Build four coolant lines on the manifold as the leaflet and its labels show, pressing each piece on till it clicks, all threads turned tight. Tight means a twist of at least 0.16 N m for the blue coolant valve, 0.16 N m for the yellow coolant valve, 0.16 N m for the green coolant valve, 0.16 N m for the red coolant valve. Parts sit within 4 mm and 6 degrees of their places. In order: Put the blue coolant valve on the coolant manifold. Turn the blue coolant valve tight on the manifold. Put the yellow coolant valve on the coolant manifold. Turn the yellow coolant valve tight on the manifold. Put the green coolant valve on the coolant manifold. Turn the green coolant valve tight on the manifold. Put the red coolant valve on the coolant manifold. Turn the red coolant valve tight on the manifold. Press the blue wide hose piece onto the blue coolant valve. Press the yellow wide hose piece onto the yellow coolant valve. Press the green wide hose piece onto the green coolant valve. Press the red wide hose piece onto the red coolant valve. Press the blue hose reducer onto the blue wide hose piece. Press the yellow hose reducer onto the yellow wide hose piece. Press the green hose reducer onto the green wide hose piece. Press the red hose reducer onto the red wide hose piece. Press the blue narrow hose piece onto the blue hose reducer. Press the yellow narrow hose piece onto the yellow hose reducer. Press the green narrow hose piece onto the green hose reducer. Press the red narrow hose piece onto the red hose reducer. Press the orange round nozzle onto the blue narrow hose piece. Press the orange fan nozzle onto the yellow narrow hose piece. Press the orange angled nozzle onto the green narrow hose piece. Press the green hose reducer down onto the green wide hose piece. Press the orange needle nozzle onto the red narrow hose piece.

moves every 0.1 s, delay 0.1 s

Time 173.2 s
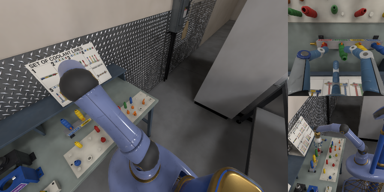C547 R418643368501600499406501465046t500469646i527516647m473515646e459553306

R557517503
R556517503
R551515503501500500500
R544513502
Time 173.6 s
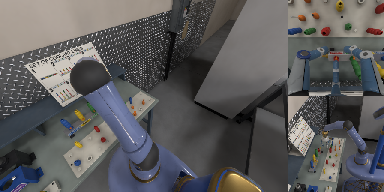C547 R441650370501600499406500465047t500469646i527516647m473515646e469547306

R531509501
R520506501
R510503501500500500500
hold
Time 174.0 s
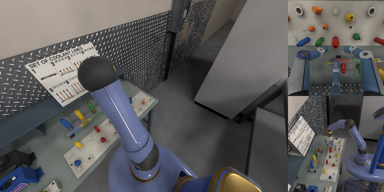C547 R453654370500600500407500465047t500469646i527516647m473515646e474545307

hold
hold
hold
R500508499
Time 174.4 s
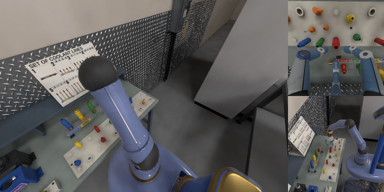C547 R453654370500600500406500465047t500469646i527516647m473515646e475545307

R500517499t500502501i497498500m502499501
R500529499t500502500i496497499m503498499
R500535500t500510497i486491495m514492495e485513513
R500531500t500504500i497498500m504498500
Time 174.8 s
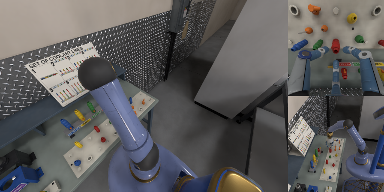C547 R453663370500600500406500465041t500470646i524514646m475514646e472547310

R500521500t500507501i498499501m502499501
R501510499t500501501i500500502m500500502
Rt500498501i502501501m503499501
Rm503498500
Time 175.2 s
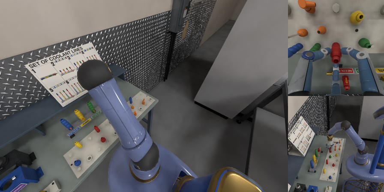C547 R453670370500600500406500465030t500477646i520511646m480511646e468551313

Rt500508497i491495496m508495496
Rt500521491i476487487m520488487
Rt500529484i467481476m530483477
Rt500528484i467480475m530483477
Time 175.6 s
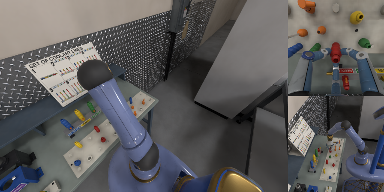C547 R453670370500600500406500465024t500478646i517512646m484509645e468551313

hold
R500499500i469479476
R500493500i469478476
R499484501
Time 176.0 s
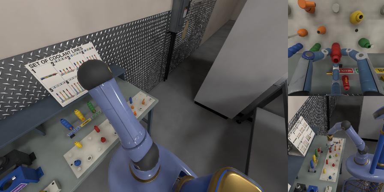C547 R453670370500600500406500465023t500479645i516512645m485509644e468551313

R496471502
R491462504
R476460510
R461464517
